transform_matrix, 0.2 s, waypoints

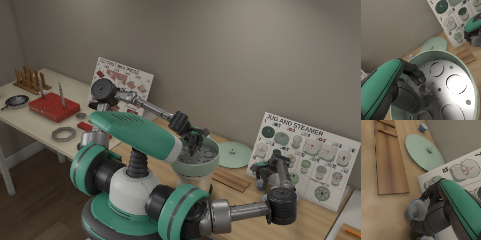R 625 -202 31, 0 0 -100, 63 78 0, 26, tips 15 17 124, 15 72 125, 6 44 66, -10 40 59, -21 39 53. L 419 11 243, 2 1 -100, -99 -16 -2, 30, tips 15 -24 125, 24 -69 125, 6 -69 125, -10 -40 66, -21 -39 60. Base. Camera -666 -752 1234, 67 51 -54, 60 -80 -2
right matrix: -0.778 0.628 -0.002 0.625 0.628 0.778 -0.002 -0.202 0.000 -0.002 -1.000 0.031; gripper: 0.026; thumb: 0.015 0.017 0.124; index: 0.015 0.072 0.125; middle: 0.006 0.044 0.066; ring: -0.010 0.040 0.059; little: -0.021 0.039 0.053
left matrix: 0.160 -0.987 0.017 0.419 -0.987 -0.160 0.015 0.011 -0.012 -0.019 -1.000 0.243; gripper: 0.030; thumb: 0.015 -0.024 0.125; index: 0.024 -0.069 0.125; middle: 0.006 -0.069 0.125; ring: -0.010 -0.040 0.066; little: -0.021 -0.039 0.060
base: 0.000 0.000 0.000

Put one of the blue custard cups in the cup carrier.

right matrix: -0.778 0.628 -0.001 0.625 0.628 0.778 -0.002 -0.201 0.000 -0.002 -1.000 0.037; gripper: 0.012; thumb: 0.016 0.031 0.122; index: 0.017 0.059 0.123; middle: 0.006 0.044 0.063; ring: -0.010 0.041 0.057; little: -0.021 0.040 0.051
left matrix: 0.160 -0.987 0.017 0.422 -0.987 -0.160 0.014 0.013 -0.011 -0.019 -1.000 0.271; thumb: 0.015 -0.025 0.125
